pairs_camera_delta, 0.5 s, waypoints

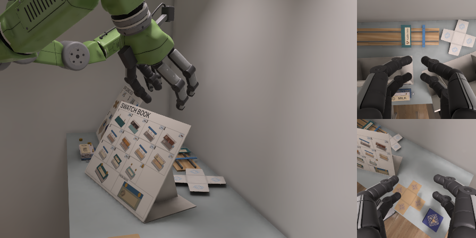R -21 -48 640, 32 68 66, 79 18 -58, 63, tips 18 -40 147, 18 40 147, -18 40 147, -18 -40 147. L -97 -132 1366, 21 94 28, 26 22 -94, 16, tips 18 16 147, 18 -16 147, -18 -16 147, -18 16 147. Base. Camera 496, 6 -97 -22

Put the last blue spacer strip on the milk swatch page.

R: position x=+0 y=+0 z=+0 grip=+1 thumb thumb_x=+0 thumb_y=+0 thumb_z=+0 index index_x=+0 index_y=+1 index_z=+0 middle middle_x=+0 middle_y=+0 middle_z=+0 ring ring_x=+0 ring_y=+1 ring_z=+0 | L: position x=+97 y=+64 z=+15 rotation rx=+0.7 ry=-8.3 rz=-1.7 grip=+1 thumb thumb_x=+0 thumb_y=+0 thumb_z=+0 index index_x=+0 index_y=+0 index_z=+0 middle middle_x=+0 middle_y=+0 middle_z=+0 ring ring_x=+0 ring_y=+0 ring_z=+0 | base forward=+1 left=+0 turn_left=+0.0
